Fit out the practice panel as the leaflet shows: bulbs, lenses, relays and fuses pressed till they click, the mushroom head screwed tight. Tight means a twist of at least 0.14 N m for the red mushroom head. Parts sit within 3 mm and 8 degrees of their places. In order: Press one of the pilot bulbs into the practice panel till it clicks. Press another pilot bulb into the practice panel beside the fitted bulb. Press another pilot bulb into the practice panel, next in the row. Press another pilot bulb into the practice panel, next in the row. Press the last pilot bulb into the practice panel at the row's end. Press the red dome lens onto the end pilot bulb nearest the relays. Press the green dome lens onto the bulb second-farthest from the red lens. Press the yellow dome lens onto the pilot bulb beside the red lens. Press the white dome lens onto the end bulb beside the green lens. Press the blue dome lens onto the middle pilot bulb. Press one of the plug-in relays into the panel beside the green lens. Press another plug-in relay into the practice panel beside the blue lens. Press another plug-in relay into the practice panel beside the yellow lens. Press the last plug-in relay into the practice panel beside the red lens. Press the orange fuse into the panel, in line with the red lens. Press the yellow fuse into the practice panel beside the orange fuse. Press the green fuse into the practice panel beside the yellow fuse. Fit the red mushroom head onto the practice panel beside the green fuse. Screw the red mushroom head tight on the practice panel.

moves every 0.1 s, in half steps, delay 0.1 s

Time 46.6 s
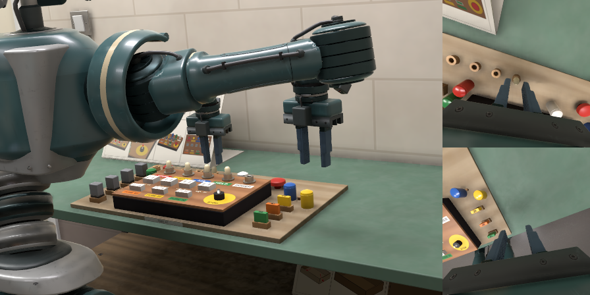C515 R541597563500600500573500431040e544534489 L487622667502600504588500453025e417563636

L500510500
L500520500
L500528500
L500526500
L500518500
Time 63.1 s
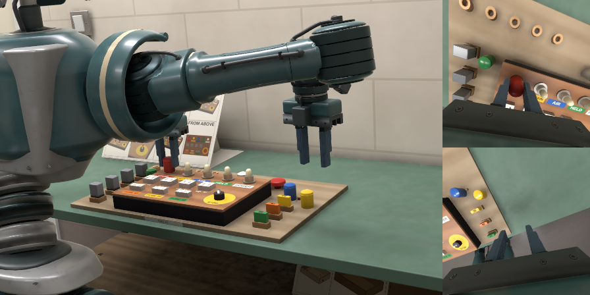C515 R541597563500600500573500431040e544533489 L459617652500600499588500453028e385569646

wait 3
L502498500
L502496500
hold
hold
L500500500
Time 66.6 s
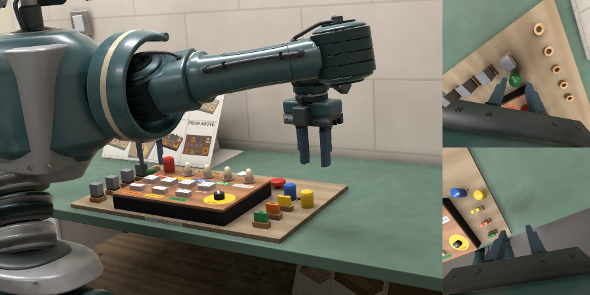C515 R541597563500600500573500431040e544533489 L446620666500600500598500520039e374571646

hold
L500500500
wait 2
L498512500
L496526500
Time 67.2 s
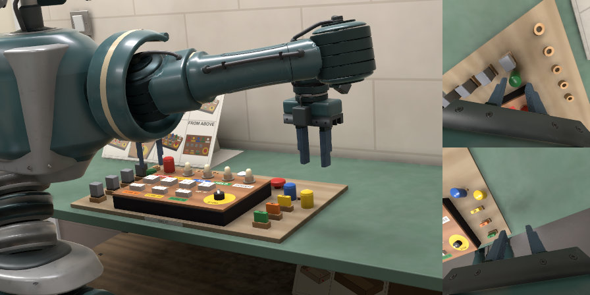C515 R541597563500600500573500431040e544533489 L446620666500600500598500520039e374571646

L496536500
L498534500
L498524498
L498512500
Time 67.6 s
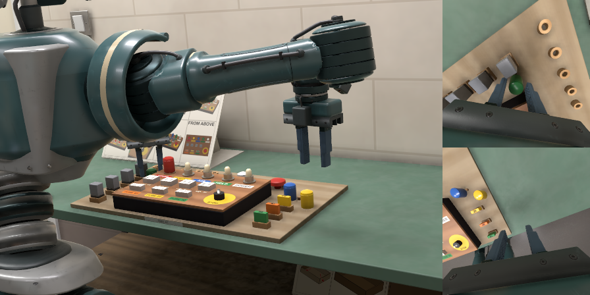C515 R541597563500600500573500431040e544533489 L445627666500600499598500520039e373573645

hold
L500502500
L502500500500500500492
hold
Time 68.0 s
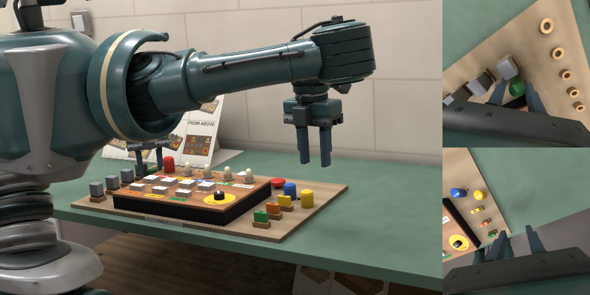C515 R541597563500600500573500431040e544533489 L445628666500600500598500520038e373574645

L500500500500500500492
L500500500500500500492
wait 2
L500498500500500500492
L500484500
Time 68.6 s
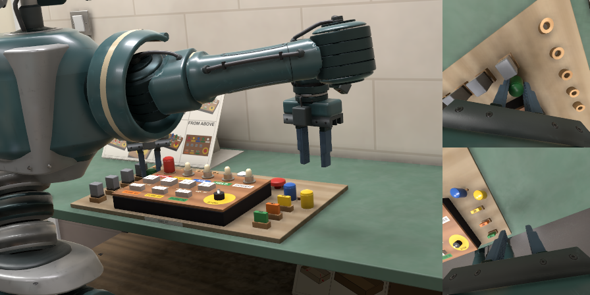C515 R541597563500600500573500431040e544533489 L445628666500600500598500520028e373574645

L500466500
L502440498
L508420496500502500500
L522414484500508498500
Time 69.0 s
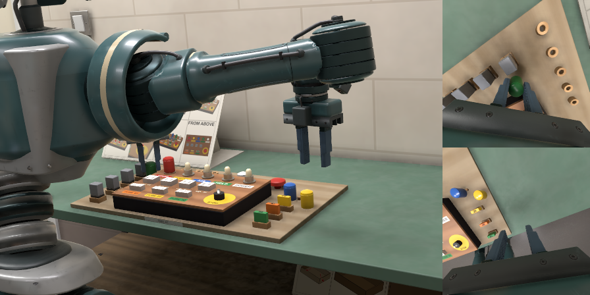C515 R541597563500600500573500431040e544533489 L445621666500600500598500520028e373572646

L538424469498516496500e526470510
L555436457498522494500e542474507
L571452447498528492500e554482501
L579470441498532490500
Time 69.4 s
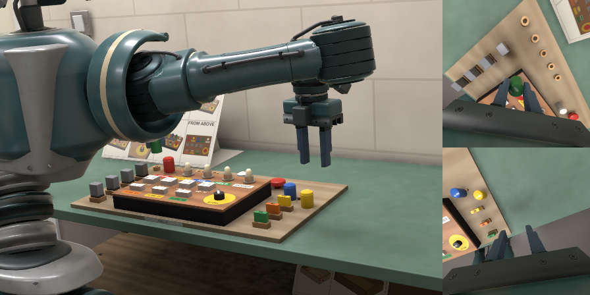C515 R541597563500600500573500431040e544534489 L452604660503600499599497510028e379565648

L581482439498532490500
L581494437500532490500
L583502437500532490500
L581510437498532490500
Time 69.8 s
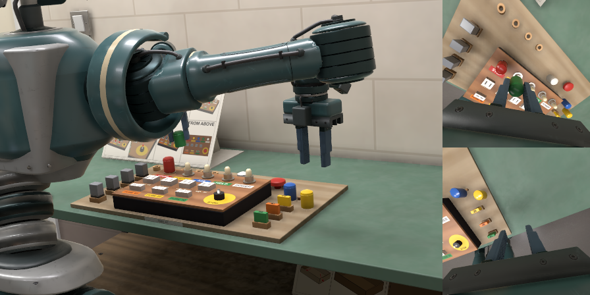C515 R541597563500600500573500431040e544533489 L468600649509600497599491489028e393565646

L579516439498532490500
L575524441500532490500
L569526445500528490500e550506475
L551524459498520492500
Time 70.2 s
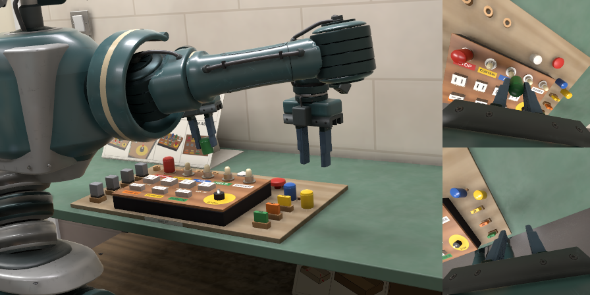C515 R541597563500600500573500431040e544533489 L487603634515599493592484463028e406566641

L532518476498512496500
L514512488500506498500
hold
hold
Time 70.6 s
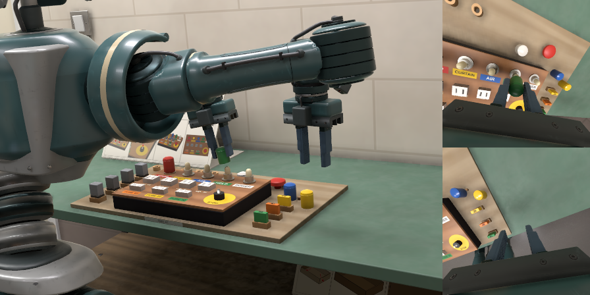C515 R541597563500600500573500431040e544534489 L494607628517598490587480454028e412567637

L500500502
hold
L500500500
hold
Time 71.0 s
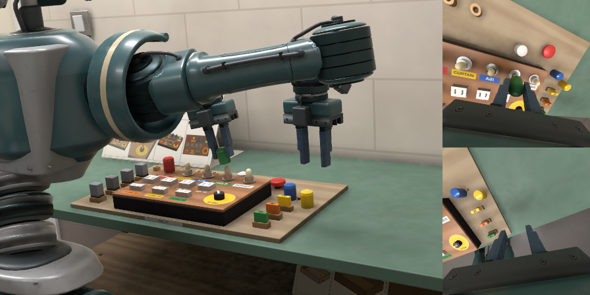C515 R541597563500600500573500431040e544534489 L495607628518598490586480454028e412568637

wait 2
L500502500
L502506498
L502510498
L502512500
L500510500
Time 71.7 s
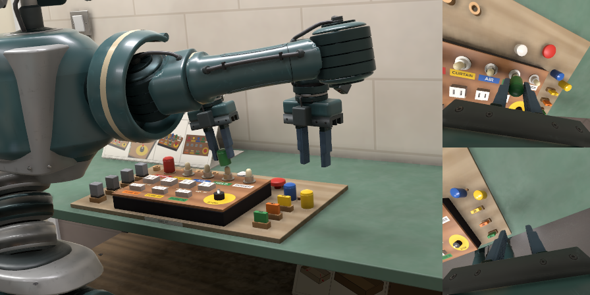C515 R541597563500600500573500431040e544534489 L495609627517598490586480454028e412568637

L500510500
L500510500
L500512500
L500512500
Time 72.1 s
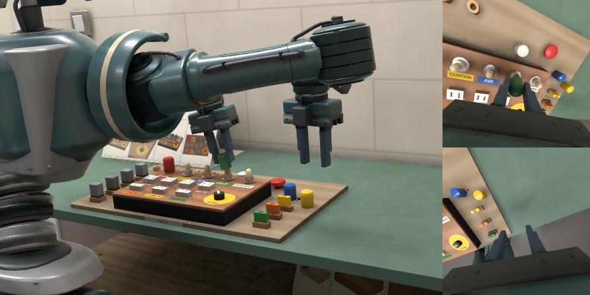C515 R541597563500600500573500431040e544534489 L495611628517598490586480454028e412569637

L500510500
L500510500
L500510500
L502508498
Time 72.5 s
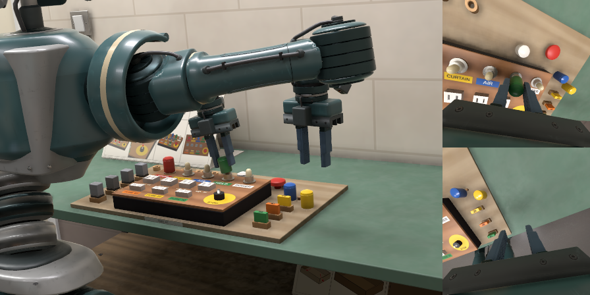C515 R541597563500600500573500431040e544534489 L495613628517598490586480454028e412570636

L506504498
L506502496502500502500
L504504498504500506500
L504504498506500510500
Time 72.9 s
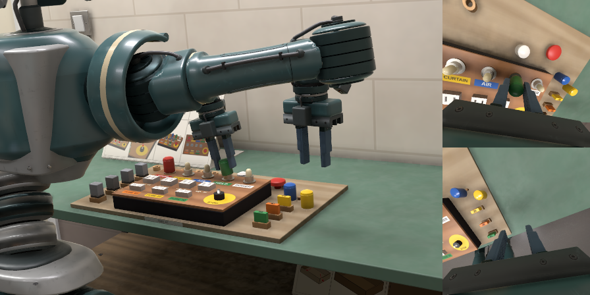C515 R541597563500600500573500431040e544534489 L496614627517598491587481454028e413570636

L504506498508500516500
L502506498508500518500
L502506498508500516500
L500508500506502512500
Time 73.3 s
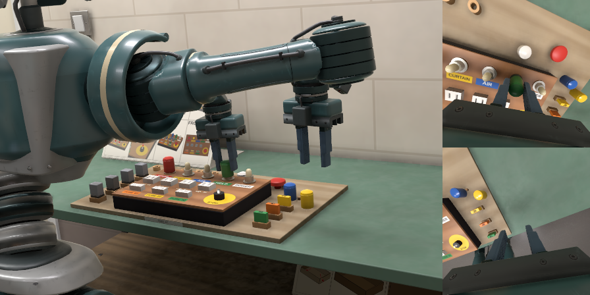C515 R541597563500600500573500431040e544534489 L496616627505600497588494453028e419568633

L500510500
L500512500
L500514500
L500520500
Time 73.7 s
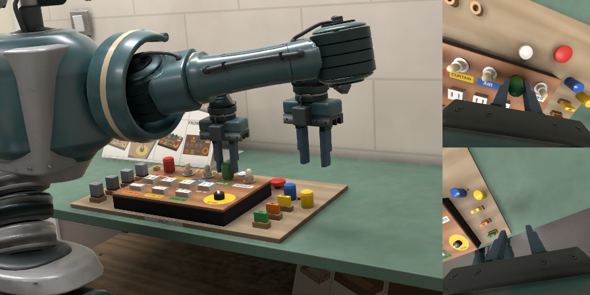C515 R541597563500600500573500431040e544534489 L496617627500600499588500452028e422567631

L500524500
L500528500
L502502502
L500502500
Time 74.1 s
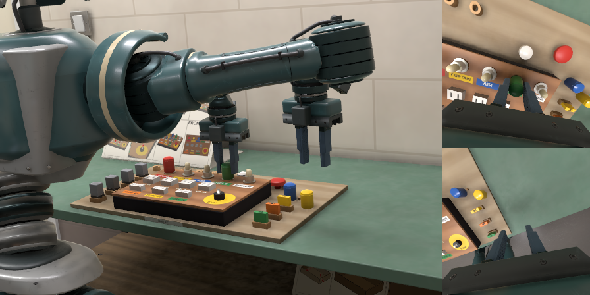C515 R541597563501600500573500431040e544534489 L496617627500600500588499452028e422567630

hold
hold
hold
hold
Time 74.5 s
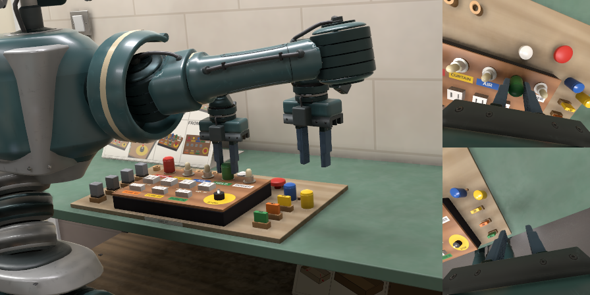C515 R541597563500600500573500431040e544534489 L496617627500600499588500452028e422567631

L500500500
L500498500
hold
hold
L500498500500500500511
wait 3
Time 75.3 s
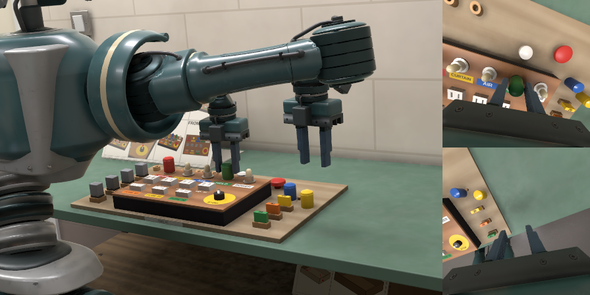C515 R541597563500600500573500431040e544534489 L496617627500600499588500452039e422567631

R500504508 L500490500
R500510520500498500500 L500472500
R499524540500496500500 L500454500
R499542560500494500500 L498440500
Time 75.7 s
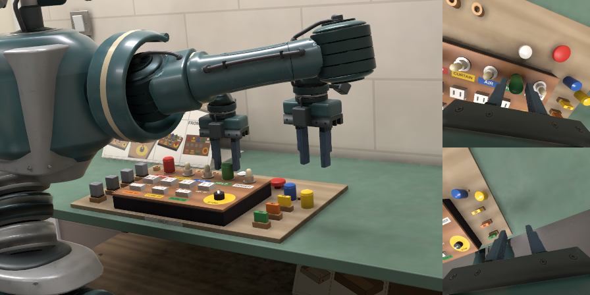C515 R541598565500600500573500432040e544533491 L496614627500600499588499452039e422566631

R499554576500494500500 L484442504
R499562582500494500500 L460456515
R497562582500494498500 L434472523500498500500e443494543
R497560580502494498500 L412478529e419482555
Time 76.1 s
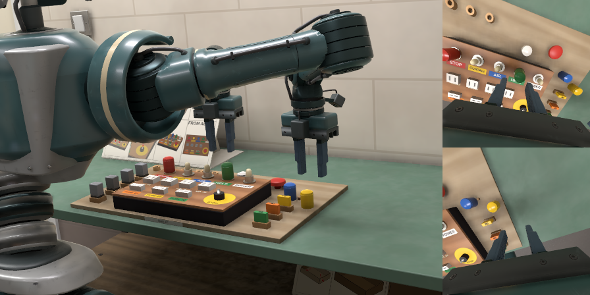C515 R541607578500600500575500434040e547532509 L494603628500600500588499452039e419562635

R499550566502494500500 L400482533500496502500e403476555
R499538546 L394486535498496502500e397474549
R500522528502498500500 L392490533e396486537
R500510512 L392492533498498502500e392494527
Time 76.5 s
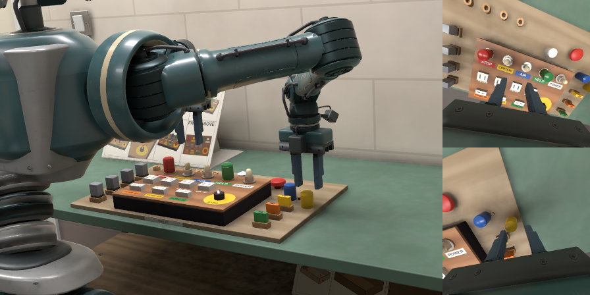C515 R540619594500600499578500437040e545536525 L472599635501600500589499454039e399558646

R500502504 L394494533
L394496535498496502500
L394496535
L394498535500498500500
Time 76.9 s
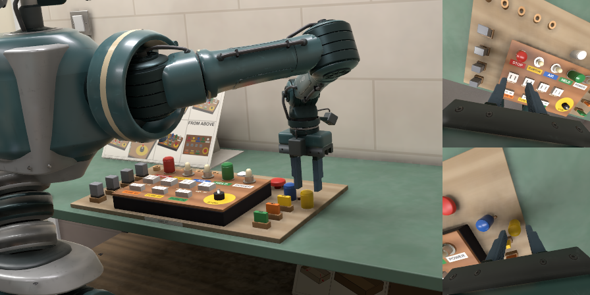C515 R540621596500600500578500438040e545537527 L449597642500600500590499456039e376557650

L392498535500498500500
L392498535500496502500
L396498535
L396500535500498502500
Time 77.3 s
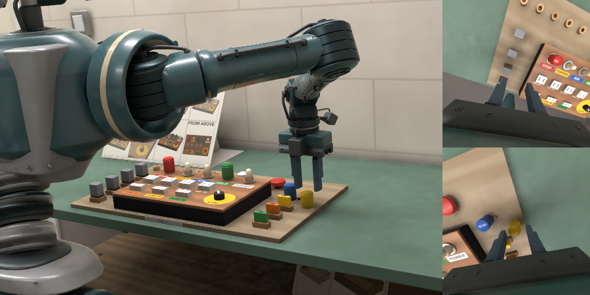C515 R540621596500600500578500438040e545537527 L426596650501600500591499458039e353556647

L396502533498496500500
L398502533
L414502529500498502500
L438504521
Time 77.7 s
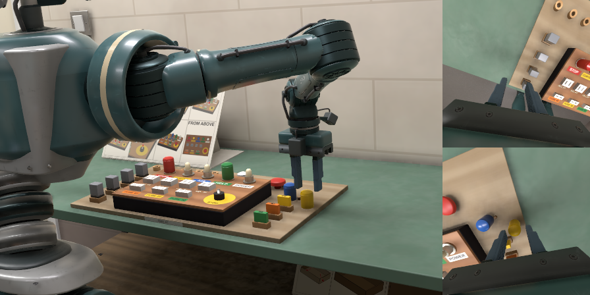C515 R540621596500600500578500438040e545537527 L404596657501600499591499460039e332552638

L464504512
L484502506500498500500
hold
hold
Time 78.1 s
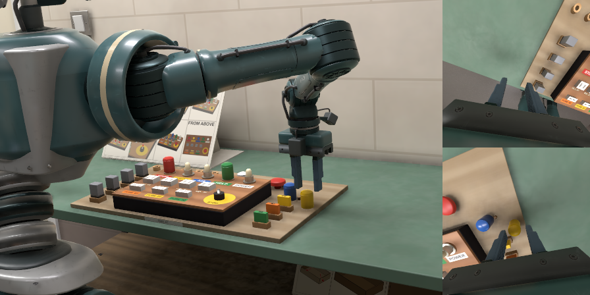C515 R540621596500600500578500438040e545537527 L395597660500600500592500460039e326550634

hold
R498504502
R496506504
R496514504
R498520502
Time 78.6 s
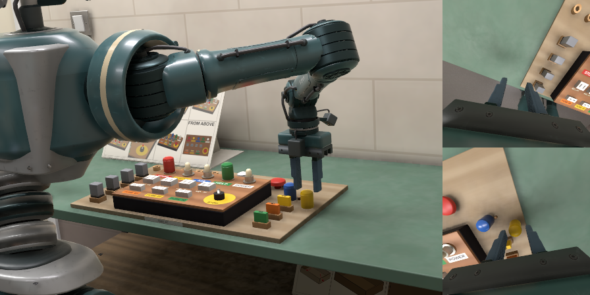C515 R540621596500600500578500438040e545537527 L395597660500600500592500461039e326550634

R500526500
R500528500
R500522500
R500512500
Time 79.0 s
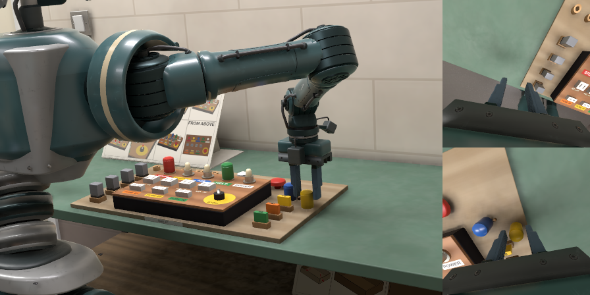C515 R540626597500600500578500438040e545539529 L395597660500600500592500461039e326550634

hold
hold
R500500500500500500492
hold
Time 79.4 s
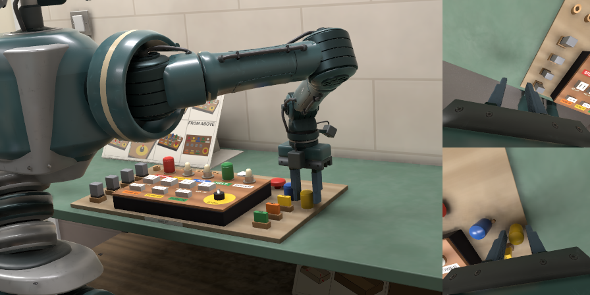C515 R540628597500600500578500438040e545540529 L395597660500600500592500461039e326550634

R500500500500500500492
R500500500500500500492
R500500500500500500492
hold
